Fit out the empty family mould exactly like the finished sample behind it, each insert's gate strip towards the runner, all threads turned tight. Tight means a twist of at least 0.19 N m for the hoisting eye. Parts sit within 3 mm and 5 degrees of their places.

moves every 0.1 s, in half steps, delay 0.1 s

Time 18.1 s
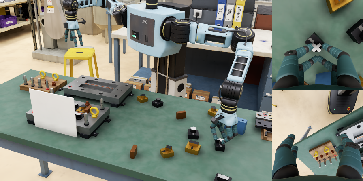C527 R405628670500600500562500422112t519434631i519566631m481566631r481434631e451575730 L588674486499600500441499581019t518519632i519484630m481495627r481505628e616590551

L487442500e506490513
L465406511t500479490i500529483e507486515
L429394524502502499500e505488509
L393406539502504499500e498492491
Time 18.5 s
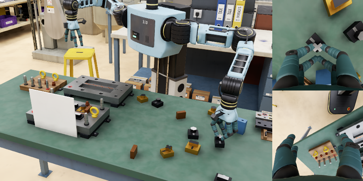C527 R405628668500600500562500422112t519434631i519566631m481566631r481434631e451576730 L587667486500600500441500581010t518513629i519487629m481495627r481505628e617589553

L362436549e490496472
L345466558503504500500e483498454
L340484564503506500500e473500439
L340492573504506502500e463504427
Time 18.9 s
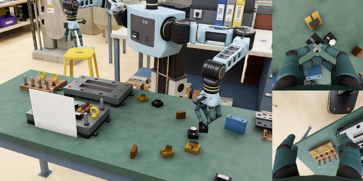C527 R405628669500600500562500422112t519434631i519566631m481566631r481434631e451575730 L568655493501600501443500582010t518512630i519486629m481495627r481505628e616587550

L341494577504506502500e453504417
L343496583504506502500e441506409
L344496587e427506402
L348496592503506500500i500530482
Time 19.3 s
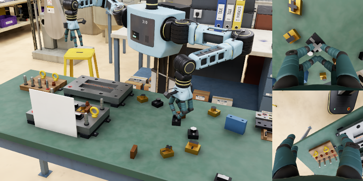C527 R405628669500600500562500422112t519434631i519566631m481566631r481434631e451575730 L543654504501600503446499584010t518512630i519486629m481495627r481505628e609588537

L350496598504506502500
L354496602504508502500
L358496607
L361496612503506503500
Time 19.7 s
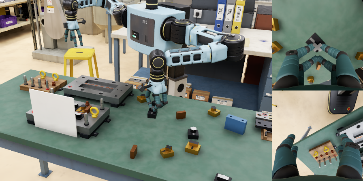C527 R405628669500600500562500422112t519434631i519566631m481566631r481434631e451575730 L518654518502600504448498586010t518512630i519486629m481495627r481505628e593588521

L364494615503506503500
L366494621503508503500e322500450
L370496625504508502500
L375496629504506502500
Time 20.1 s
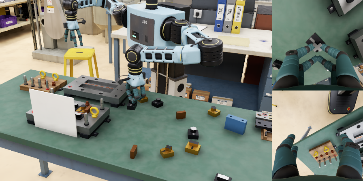C527 R405628669500600500562500422112t519434631i519566631m481566631r481434631e451575730 L496654536502600505451497587010t518512630i519486629m481495627r481505628e567590509

L381494632504506502500
L385494637504506502500
L390494640504506502500
L393494643503506503500i500530481
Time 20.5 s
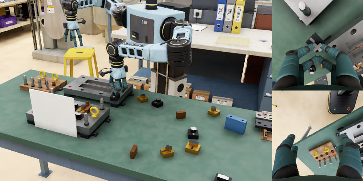C527 R405628669500600500562500422112t519434631i519566631m481566631r481434631e451576730 L477654556503600507455496589010t518512630i519486629m481495627r481505628e537590509

L398494646503506503500
L402494648
L407494652503504503500e367506609
L411494653503504503500e381502619
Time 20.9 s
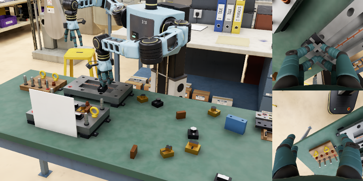C527 R405628669500600500562500422112t519434631i519566631m481566631r481434631e451576730 L460654579504600508457495590010t518512630i519486629m481495627r481505628e511592521

L417496654503504503500e394504629
L423500649503504503500e410508633
L436506630e433508620
L455512599503502503500t500480491
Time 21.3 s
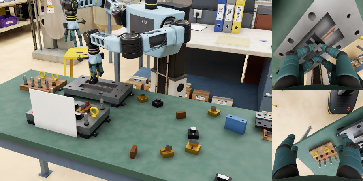C527 R405629669500600500562500422112t519434631i519566631m481566631r481434631e451575730 L445654603505600508459494591010t518512630i519486629m481495627r481505628e493593541

L475514564
L488508533i500531480
hold
L501500504
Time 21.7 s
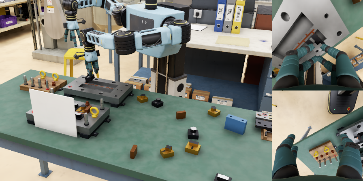C527 R405629669500600500562500422112t519434631i519566631m481566631r481434631e451576730 L439656616505599509460494592010t518513630i519487629m481495627r481505628e488594553

hold
hold
L503496500500500503500
hold
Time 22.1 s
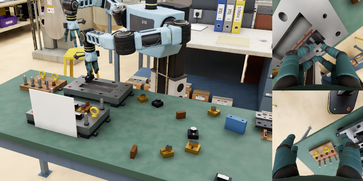C527 R405628669500600500562500422112t519434631i519566631m481566631r481434631e451576730 L439656616504599509460493591010t518513630i519487629m481495627r481505628e487595554

L503498500
L503504500501500504500
L501508502501500507500
L501512502501500507500
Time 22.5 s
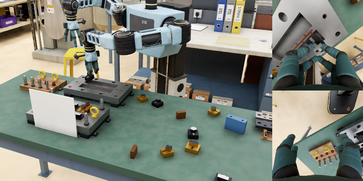C527 R405628669500600500562500422112t519434631i519566631m481566631r481434631e451576730 L439657616503600509460493591010t518513630i519487629m481495627r481505628e487595553

L501512502501500507500
L503512503501498507500
L503510503
L503506500
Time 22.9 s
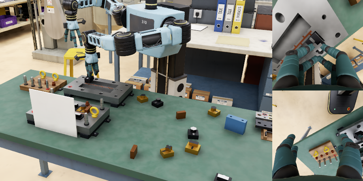C527 R405628669500600500562500422112t519434631i519566631m481566631r481434631e451576730 L438659617499599510460491591010t518513630i519487629m481495627r481505628e488596553

L503504497
L503504497498500501500
L503506500494500502500
L504508502491500505500
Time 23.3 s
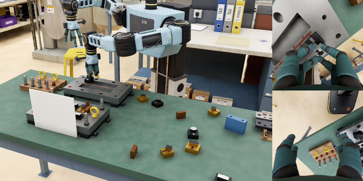C527 R405628669500600500562500422112t519434631i519566631m481566631r481434631e451576730 L438661617498600510460490591010t518513630i519487629m481495627r481505628e488596553

L504510505487500506500
L505510506487500506500i499532479
L504510505
L504510502
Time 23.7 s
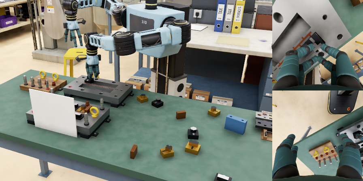C527 R405628669500600500562500422112t519434631i519566631m481566631r481434631e451576730 L439662617496600504460494592010t518513630i519487629m481495627r481505628e487596555

L504510502
L503508500
L501506502
hold
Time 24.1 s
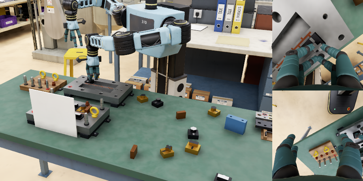C527 R405628669500600500562500422112t519434631i519566631m481566631r481434631e451576730 L439664617495600502460496592010t518513630i519487629m481495627r481505628e487596556

L497500503
hold
hold
hold
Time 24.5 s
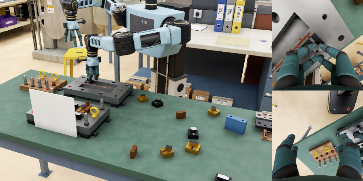C527 R405628669500600500562500422112t519434631i519566631m481566631r481434631e451576730 L438665618495600502460496592010t518513630i519487629m481495627r481505628e487597557

hold
Lt500485494i499525486m500520488r500480488
Lt500495498i500509496m500507496r500493496
L501494502t500501500i500499500m500499500r500501500
L501492502t500503500i500497500m500497500r500503500
L501480502t500505500i500496500m500495500r500505500
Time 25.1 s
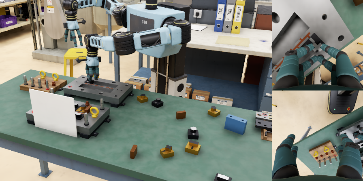C527 R405628669500600500562500422112t519434631i519566631m481566631r481434631e451576730 L438665618495600502460496592012t518513630i519485629m481494628r481506628e487596557

L503470500t500510500i500491501m500488502r500512502
L503462500498502494500t500508501i500490501m500487503r500513503
L502460499495502491500m500488502r500511502
L502470499495500491500i500499500m500493501r500507501
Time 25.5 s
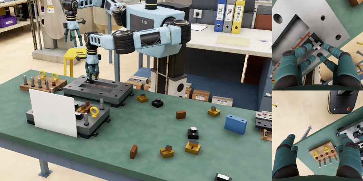C527 R405628669500600500562500422112t519434631i519566631m481566631r481434631e451576730 L438660618496600502460497592031t518523631i519475631m481483630r481518630e486594557

L503482500498500494500m500496501r500504501
Lm500498501
Li500502501
Lm500499500r500501500
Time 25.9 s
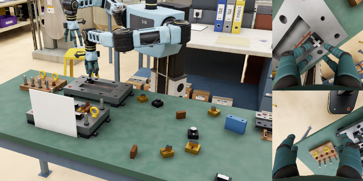C527 R405629669500600500562500422112t519434631i519566631m481566631r481434631e451576730 L438658618500600500460500592032t518524631i519475630m481477631r481522631e486593558

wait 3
L504500499
L506500498
hold
hold
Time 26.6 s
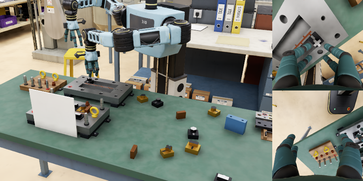C527 R405628669500600500562500422112t519434631i519566631m481566631r481434631e451576730 L438658618500600500460500592031t518524631i519476631m481477631r481523631e486593558

hold
hold
B500504500
B502516500
B504531501
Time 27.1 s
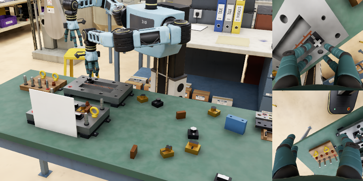C527 R405629669500600500562500422112t519434631i519566631m481566631r481434631e451576730 L438658618500600500460500592031t518524631i519476631m481477631r481523631e486593558

B504539501
B503535501
B502522500
hold
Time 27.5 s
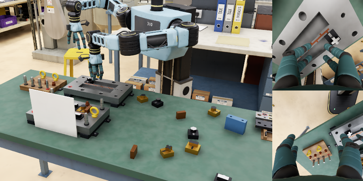C527 R414628653500600501562501422112t519434631i519566631m481566631r481434631e459576716 L448657602499600501460499592031t518524631i519476631m481477631r481523631e495593544

hold
hold
hold
hold
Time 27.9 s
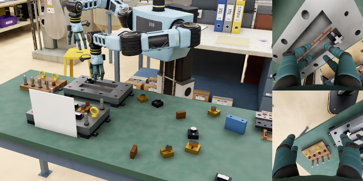C527 R413629657501600500562499422112t519434631i519566631m481566631r481434631e459575717 L446658605500600500460500592031t518524631i519476631m481477631r481523631e495593545

hold
hold
hold
hold
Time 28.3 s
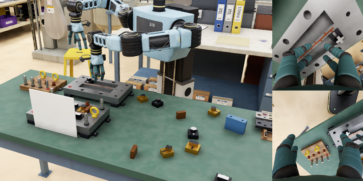C527 R414628655500600500562500422112t519434631i519566631m481566631r481434631e459576716 L447658603500600500460499592031t518524631i519476631m481477631r481523631e495593544

hold
hold
hold
hold
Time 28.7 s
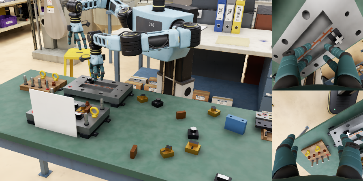C527 R413628655500600500562500422112t519434631i519566631m481566631r481434631e459576717 L447658604500600500460500592031t518524631i519476631m481477631r481523631e495593544

L511498488500498500500
L524498472500494500500
L544498440500488500500
L564500414500480500500
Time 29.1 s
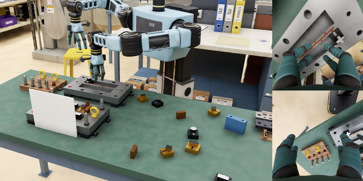C527 R413629656500600500562500422112t519434631i519566631m481566631r481434631e459576717 L449658602499600500459500591031t518524631i519476631m481477631r481523631e496593540

L582500389500472500500
L593500374500466500500
L598500367500460497500
L600498366500456497500
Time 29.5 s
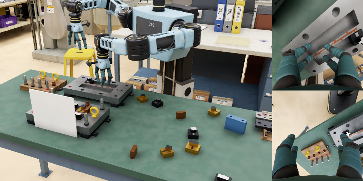C527 R413628655500600500562500422112t519434631i519566631m481566631r481434631e459576717 L459658587498600500448499585031t518524631i519476631m481477631r481523631e503592525

L600498366500454497500
L601500368500452497500
L601500368499448496500
L599500369499446496500
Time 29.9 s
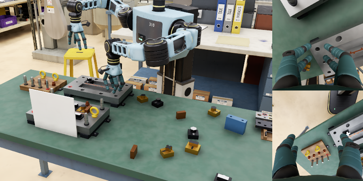C527 R413628655500600500562500422112t519434631i519566631m481566631r481434631e459576717 L474658566498600501429498570031t518524631i519476631m481477631r481523631e522590506

L598500370497444497500
L598500370499444498500
L596500371499444498500
L595500370499442498500
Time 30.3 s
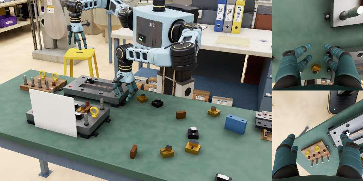C527 R413628655500600500562500422112t519434631i519566631m481566631r481434631e459576717 L489658545499600500411499546031t518524631i519476631m481477631r481523631e546590495

L595500370500440497500
L595500370500440497500
L596500371499440498500
L596500371499440498500
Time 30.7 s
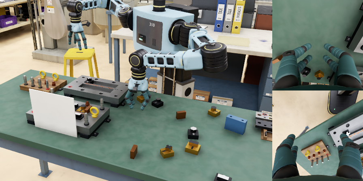C527 R413628655500600500562500422112t519434631i519566631m481566631r481434631e459576717 L503658524499600501401499515031t518524631i519476631m481477631r481523631e574589495

L596500371499440498500
L596500371499440498500
L595500370497440497500
L595498370497442497500
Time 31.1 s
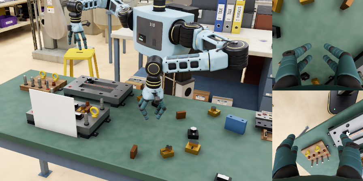C527 R414628655500600500562500422112t519434631i519566631m481566631r481434631e459576717 L518658504499600501402499482031t518524631i519476631m481477631r481523631e594589502

L596498369499442498500
L596500369499444498500e541502534
L598500367499446498500e528504524
L598500367499448498500e516504516
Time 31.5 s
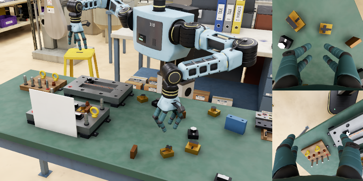C527 R413628655500600500562500422112t519434631i519566631m481566631r481434631e459576716 L532658483499600501412500452031t518524631i519476631m481477631r481523631e603589509

L600498366499450498500e505500506
L600498366497450500500e495500497
L598498365497454500500
L600500366497456500500
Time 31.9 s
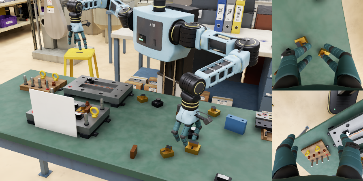C527 R414628655500600500562500422112t519434631i519566631m481566631r481434631e459576716 L548658462499600501429500430031t518524631i519476631m481477631r481523631e605589510

L596506369496462498500
L591512378496466498500
L572522405496474498500
L550526435496482498500
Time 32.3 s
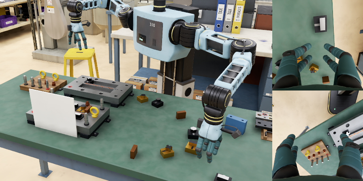C527 R414628655500600500562500422112t519434631i519566631m481566631r481434631e459576717 L562659441499600501446501416031t518524631i519476631m481477631r481523631e599589506

L529522463
hold
hold
hold
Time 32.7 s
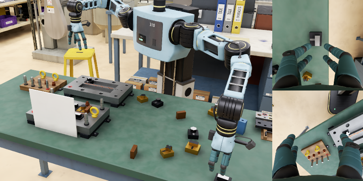C527 R414628655500600500562500422112t519434631i519566631m481566631r481434631e459576717 L569662432500600500453500412031t518524631i519476631m481477631r481523631e594590502

hold
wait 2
L500498503
L498498504
hold
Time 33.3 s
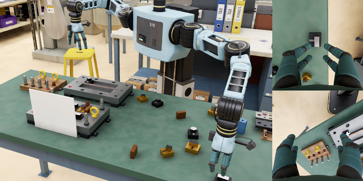C527 R414628655500600500562500422112t519434631i519566631m481566631r481434631e459576717 L569663432500600499453500412031t518524631i519476631m481477631r481523631e594590502

hold
hold
L501514504
L502530506
L504548505503500500500
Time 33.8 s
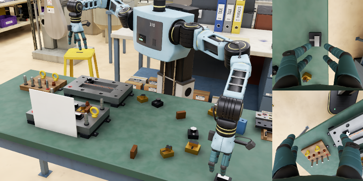C527 R414628655500600500562500422112t519434631i519566631m481566631r481434631e459576717 L569663432500600499453499412031t518524631i519476631m481477631r481523631e594590502

L504556505
L503552503
L503540503
L503524503
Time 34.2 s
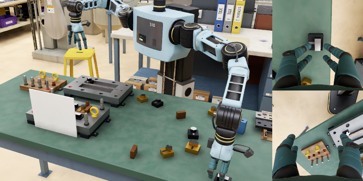C527 R414628655500600500562500422112t519434631i519566631m481566631r481434631e459576716 L569671432500600501453501412031t518524631i519476631m481477631r481523631e591592501

hold
hold
L500506500498500501500i500499500
hold
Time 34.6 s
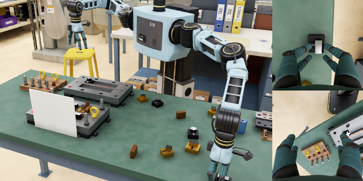C527 R414628655500600500562500422112t519434631i519566631m481566631r481434631e459576716 L569673433500600501453501412030t518524631i519478631m481477631r481523631e590592501

Li500498501
hold
L500506500
L500508497
L500510497i500498502
L500510497
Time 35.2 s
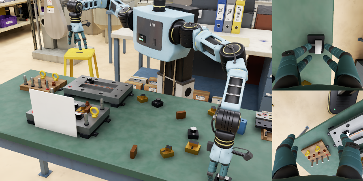C527 R414628655500600500562500422112t519434631i519566631m481566631r481434631e459576716 L569673433500600500453501412031t518524631i519477630m481477631r481523631e590592501

hold
hold
Lt500493500i500504501m500506500r500494500
Lt500487500i500511501m500512500r500488500
Lr500488500
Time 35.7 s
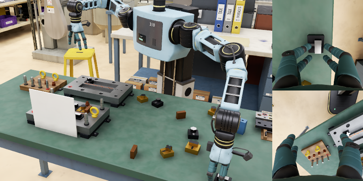C527 R413628656500600500562500422112t519434631i519566631m481566631r481434631e459576716 L569673433501600501453501412030t518523631i519477631m481477631r481523631e590592500

Lt500494499i500512500m500505500r500495500
Lt500499499i500507499m500504500r500496500
Li500507499
hold
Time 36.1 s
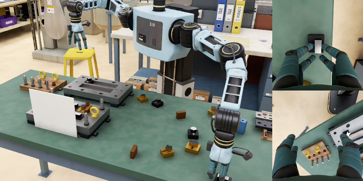C527 R413629656500600500562500422112t519434631i519566631m481566631r481434631e459576716 L569673433501600501453501412018t518516632i519482632m481487631r481513631e590592500

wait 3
Li500504500
Lt500495498i500505499m500506498r500494498
Lt500486494i500518492m500519491r500481491
Lt500479490i500527486m500527484r500472484
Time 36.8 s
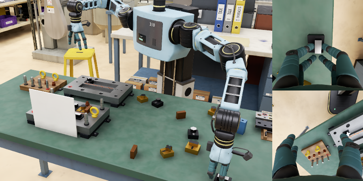C527 R413628656500600500562500422112t519434631i519566631m481566631r481434631e459576716 L569673433501600500453501412015t518516632i519485631m481490631r481510631e590592500

Lt500484493i500521490m500518489r500482489
Lm500517490r500483490
hold
L502506499i500522490m500518490r500482490
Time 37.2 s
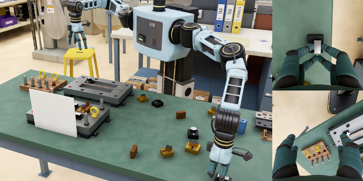C527 R413628656500600500562500422112t519434631i519566631m481566631r481434631e459576716 L569674432500600499453500412011t518514630i519486630m481495629r481505629e590592500

L502500499t500484493i500523489m500519489r500481488
L501482502t500483493i500524488m500520488r500480488
L498458507i500525487m500521487r500479487
L485422526t500483492i500527486m500522486r500478486
L467396551498498501500i500528484m500523485r500477485
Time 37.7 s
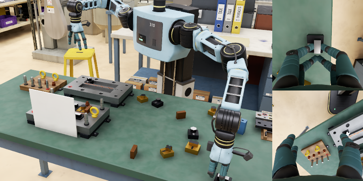C527 R414628655500600500562500422112t519434631i519566631m481566631r481434631e459576716 L569672432500600500453500412010t518512630i519486630m481495629r481505629e591592501

L443398586t500482491i500529483m500524484r500476484
L422420613t500483492i500528484m500523485r500477485
Re497500500 L408452630500498500500m500523486e549500537
L399474638500498500500i500527485m500522486r500478486e534506529
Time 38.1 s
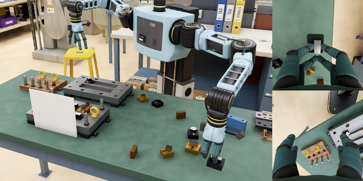C527 R414628655500600500562500422112t519434631i519566631m481566631r481434631e459576717 L561658443499600499454499411010t518512630i519486630m481495629r481505629e601589507

L395488643498498501500t500484492
L394494647500498503500
L396496651500496503500
L396496651
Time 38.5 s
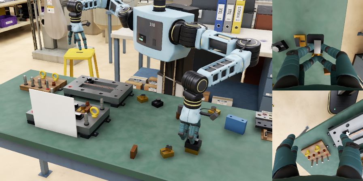C527 R414628655500600500562500422112t519434631i519566631m481566631r481434631e459576716 L545655464499600497455497411010t518512630i519486630m481495629r481505629e606589511

L396496648501496502500
L396496648500498503500
L396496648500498503500
L396496648500498503500
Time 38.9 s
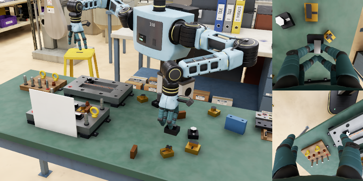C527 R413628655500600500562500422112t519434631i519566631m481566631r481434631e459576716 L526655490498600496457496410010t518512630i519486630m481495629r481505629e600589506

L396496648498496501500
Re499500498 L396496648e368494440
L396496648498496501500e346492445
L398494646e329490459
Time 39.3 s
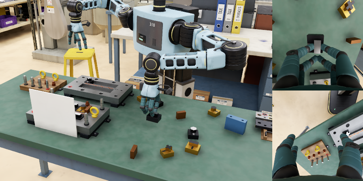C527 R414628655500600500562500422112t519434631i519566631m481566631r481434631e459576717 L512655510498600495458495409010t518512630i519486630m481495629r481505629e587589499

L398496646500496503500e316494475
L399496648500498503500
L399496648500498503500
L399496648500498503500
